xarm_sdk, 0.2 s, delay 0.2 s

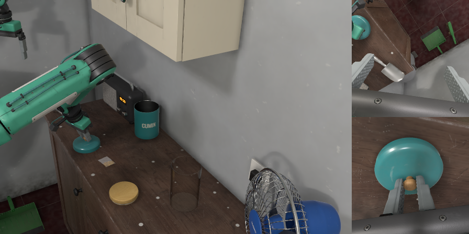R 621 -312 43, 30 -13 -94, 41 91 0, 19. L 574 -71 394, 0 0 -100, 0 100 0, 110. Camera -550 -915 917, 84 17 -52, 21 -98 3
right.set_servo_cartesian([621.1, -311.8, 42.8, 179.9, 19.3, 155.8])
right.set_gripper_position(149)
left.set_servo_cartesian([573.8, -70.6, 393.6, 179.9, -0.1, -179.9])
left.set_gripper_position(850)

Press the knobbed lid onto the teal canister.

right.set_servo_cartesian([634.0, -331.6, 87.7, 179.5, 19.7, 155.6])
right.set_gripper_position(67)
